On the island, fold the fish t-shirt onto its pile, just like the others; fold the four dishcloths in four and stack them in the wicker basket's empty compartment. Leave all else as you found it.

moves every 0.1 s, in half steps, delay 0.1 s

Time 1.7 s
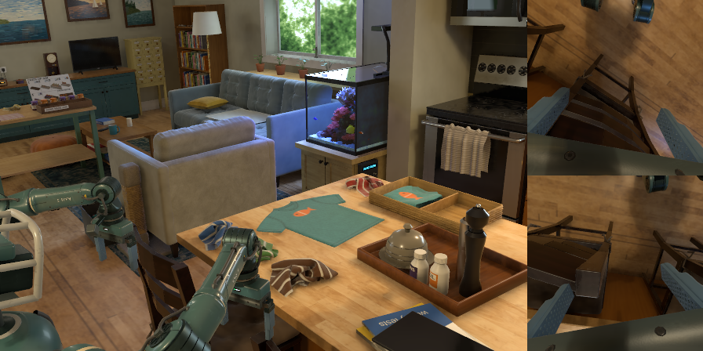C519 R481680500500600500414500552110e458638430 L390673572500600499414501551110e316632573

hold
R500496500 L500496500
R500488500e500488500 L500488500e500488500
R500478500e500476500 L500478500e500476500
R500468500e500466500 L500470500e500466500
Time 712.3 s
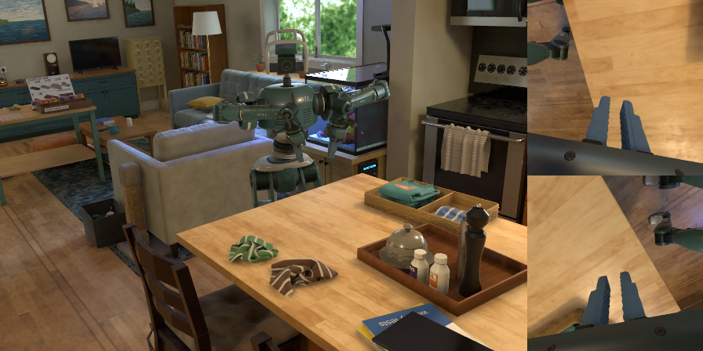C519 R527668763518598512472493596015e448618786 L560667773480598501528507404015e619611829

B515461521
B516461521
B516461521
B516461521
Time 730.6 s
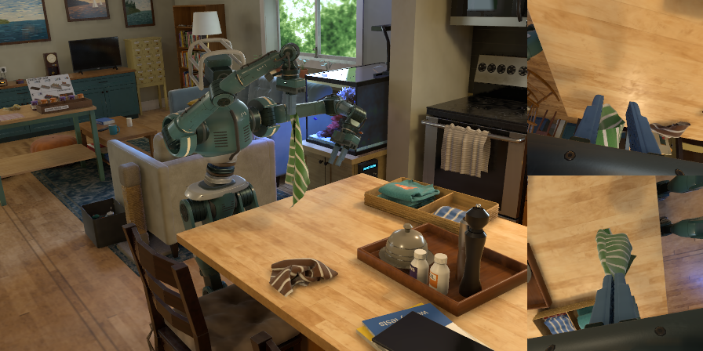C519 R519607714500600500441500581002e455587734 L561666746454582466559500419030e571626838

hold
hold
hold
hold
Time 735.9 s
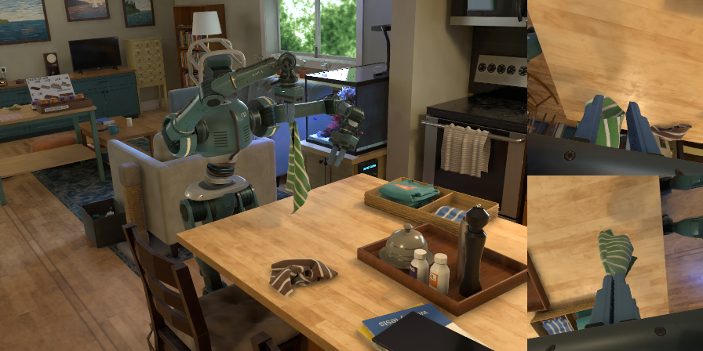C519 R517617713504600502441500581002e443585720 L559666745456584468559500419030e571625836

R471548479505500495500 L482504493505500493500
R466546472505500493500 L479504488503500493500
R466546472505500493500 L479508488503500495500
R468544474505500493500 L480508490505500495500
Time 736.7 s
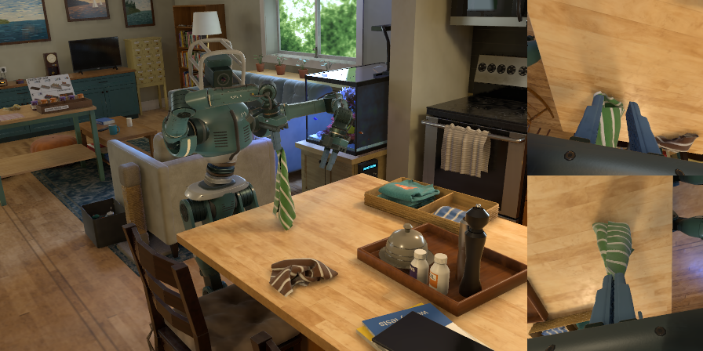C519 R503639702513599510441500581002e420591702 L550669741464590473559500419030e571621830

R466546472505502493500 L480506490505500495500
R466542472505502495500 L477506488503500495500
R466538472503500495500 L475508487503500495500
R466538472503500493500 L475510487505500495500
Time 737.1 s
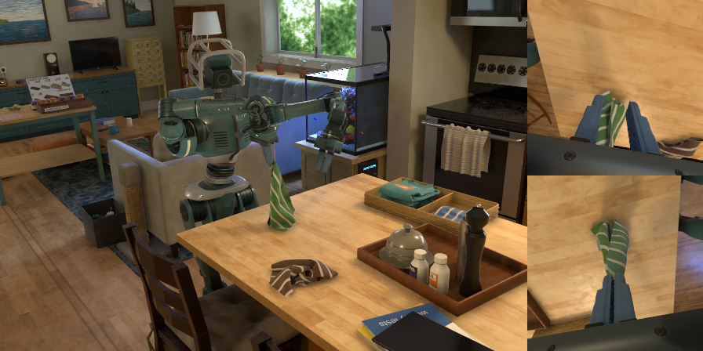C519 R495649696518597513441500581002e409597697 L546670739468592476559500419030e570620825

R466538472505500493500 L475510487505500493500
R464536470505500495500e459524488 L473508487
R464536472505500495500e459522490 L473508487503500495500
R466536472505500493500e457526490 L475508487503500495500
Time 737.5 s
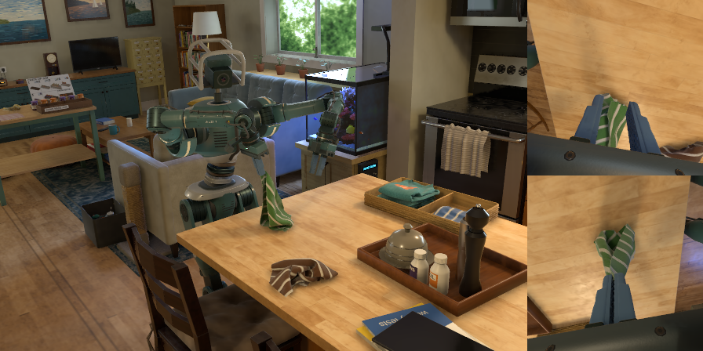C519 R487657690523596517441500581002e400603694 L540672736472594479559500419030e569619819

R466538472505500493500 L473508485503500495500
R464538472505500495500 L475510487503500495500e490486469
R464538470503500495500 L475508487503500495500e490486471
R466538472503500493500 L473508485503500495500
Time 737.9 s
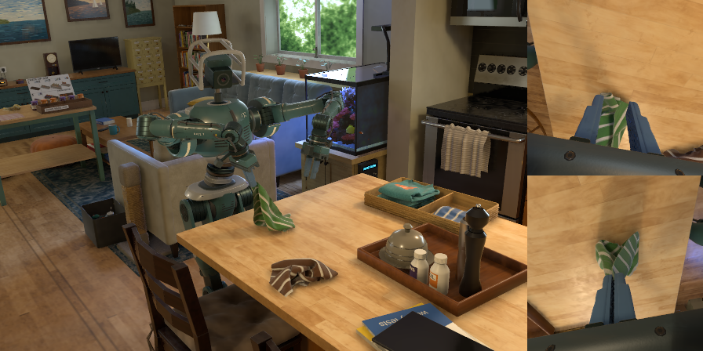C519 R479666684527594520441500581002e391609692 L534674733476595482559500419030e568616813

R466536472505500493500 L473508487503500495500
R464536472505500495500 L475508487503500495500
R466536472505500495500 L475508487505500495500
R466536472503500495500 L471512485505500495500
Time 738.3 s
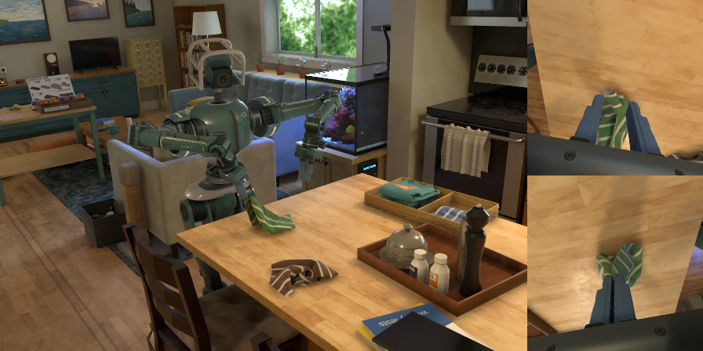C519 R471674678532592523441500581002e384616691 L529676729479597485559500419030e565615806

R466536472503502495500 L468514482503500495500
R466536472503502495500e478518502 L466514480501500496500
R466536472503500495500e478516504 L466512480501500496500
R466536472503500495500e478520504 L466514482504500497500
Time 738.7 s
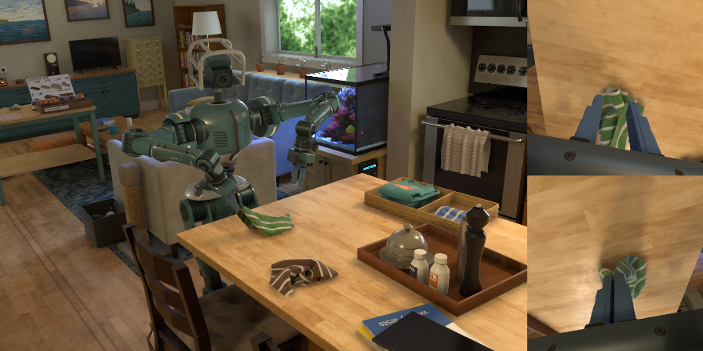C519 R464682672535590526441500581002e378621692 L522679725483598487559500419030e562615798

R466536472503500495500e480520504 L466514482504500497500
R466534472503500495500 L466514482503500495500
R466534472503500495500 L466514482503500495500e474494462
R466534472503500495500 L466514482503500495500e472494463
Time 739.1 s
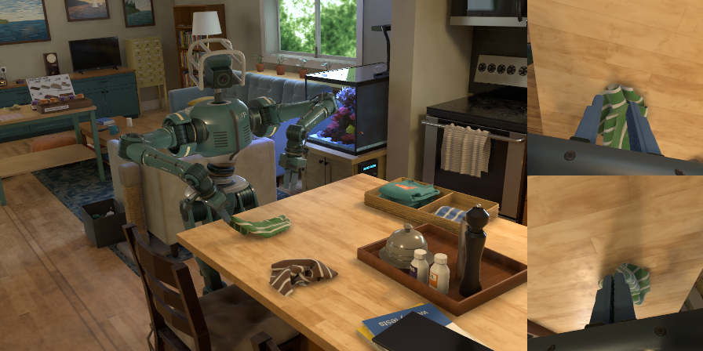C519 R456690666538588528441500581002e375625692 L514682721486599490559500419030e556615790

R466534474503500495500 L466512482503500495500
R476524482 L477508488
L493504495
hold
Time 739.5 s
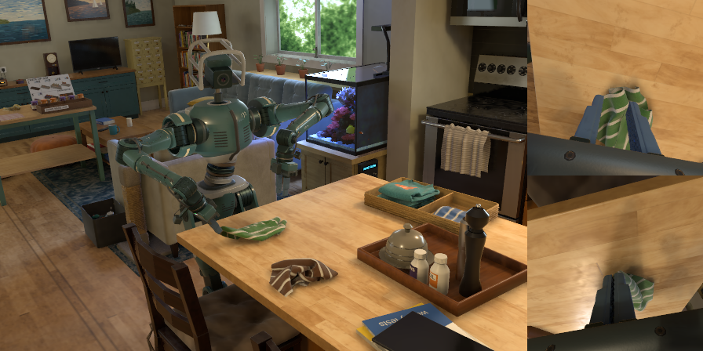C519 R450696661541586530441500581002e373628693 L508684718489599492559500420030e553615785

hold
hold
hold
hold
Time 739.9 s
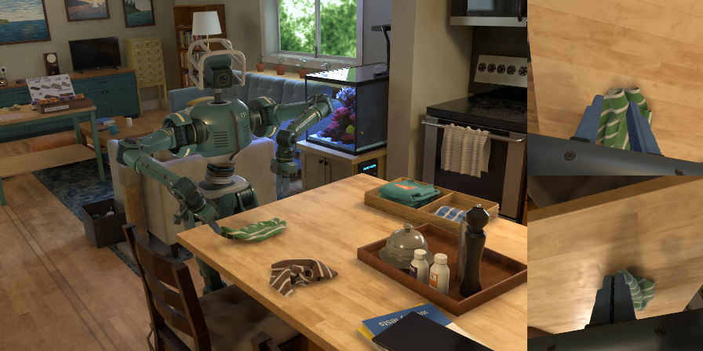C519 R450696661540587530441500581002e373628693 L508685718489599492559500420030e553615785

L497504494500514500500
L495510487500526498500
L495512483500528498500
L495512485502528498500
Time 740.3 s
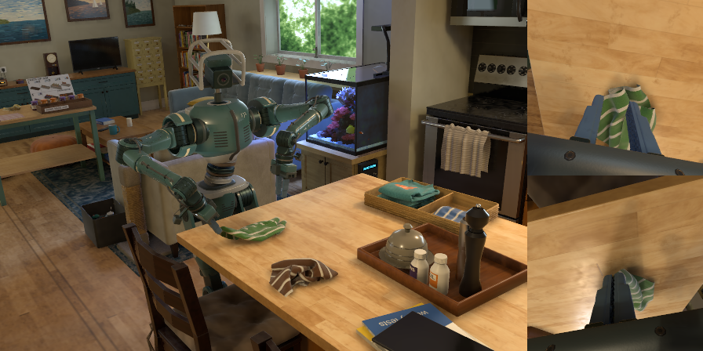C519 R450696661540587530441500581002e373628693 L508686716489599493549499413030e551617782

L495512485502530498500
L495510485500528498500
L495510485500528498500
L495512485500530498500e484506483
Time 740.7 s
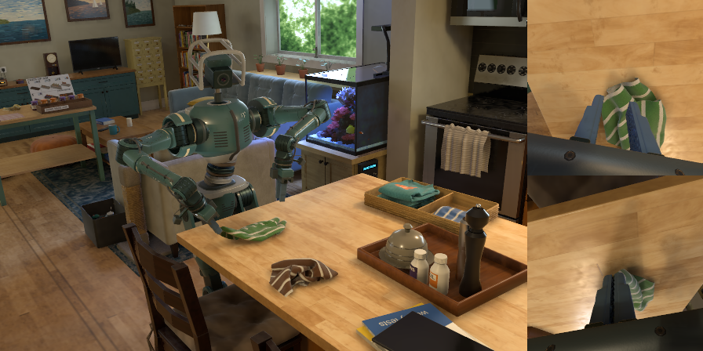C519 R450696661540587530441500581002e373628693 L507688713489599496528500404030e548621778

L495512487500530498500
L495512485500528498500
L495512485500528498500
L495510485500528498500
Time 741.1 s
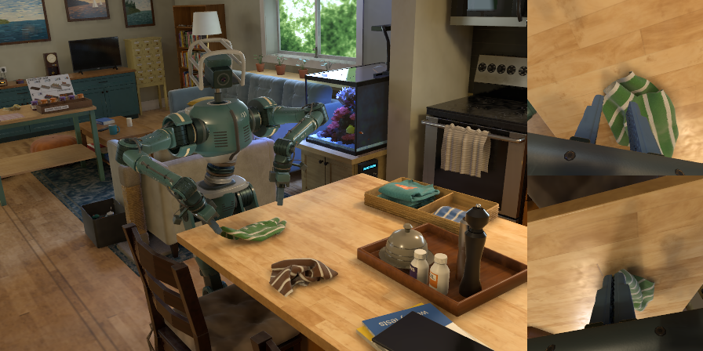C519 R450696661540587530441500581002e373628693 L506691709489599499506500400030e545623774

L495512485500528498500
L497512484499528496500
L495512487500530498500
L495510487500532498500
